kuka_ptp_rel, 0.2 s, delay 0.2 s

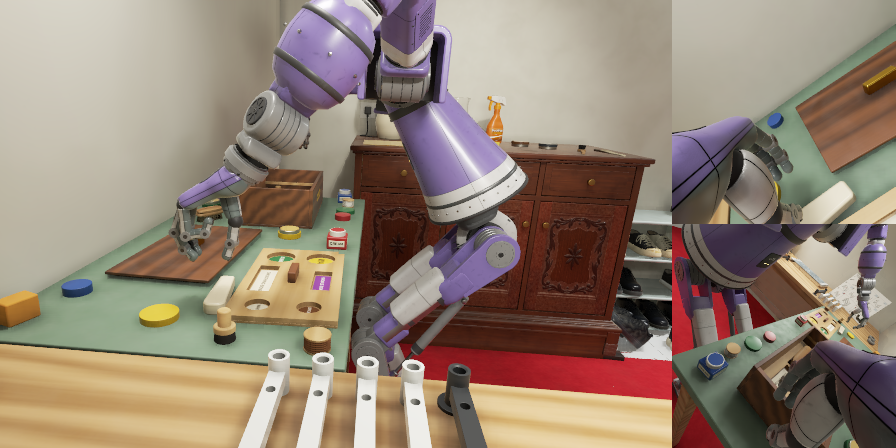R joints 126 84 -94 112 127 -86 -84, 360 -297 932, 0 0 -100, -35 94 0, 26, tips 15 26 124, 24 67 126, 6 67 125, -10 40 66. L joints 32 122 -54 112 55 5 55, 365 510 842, 0 0 -100, -100 -2 0, 34, tips 15 -23 124, 24 -72 125, 6 -72 126, -10 -40 66. Torso joints 359. Base. Camera 123 1139 1072, 8 -96 -27, -100 -9 4

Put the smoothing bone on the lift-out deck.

L: PTP_REL {A1 6.90, A2 -3.86, A3 -5.56, A4 -0.94, A5 -2.46, A6 -2.86, A7 -0.42}
L: GRIP(38.2)
